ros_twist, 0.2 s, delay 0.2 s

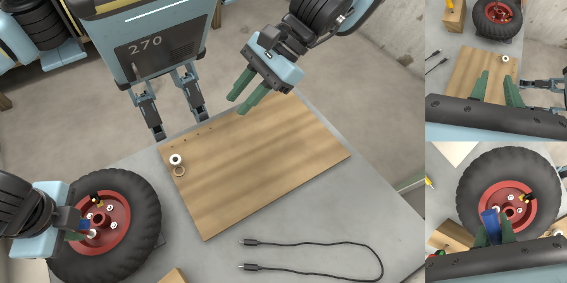R 471 -347 139, 0 1 -100, -89 45 1, 17. L 426 38 234, 0 -67 -74, -100 0 0, 30. Base. Camera 675 -144 620, -44 21 -87, 48 87 -3

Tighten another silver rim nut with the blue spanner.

right_twist: {linear: {x: 0.000, y: 0.000, z: 0.000}, angular: {x: 0.00, y: 0.00, z: -0.01}}
right_gripper: {position: 0.056}
left_twist: {linear: {x: 0.000, y: 0.000, z: 0.000}, angular: {x: 0.00, y: 0.00, z: 0.00}}
left_gripper: {position: 0.030}
cmd_vel: {linear: {x: 0.000, y: 0.000}, angular: {z: 0.00}}
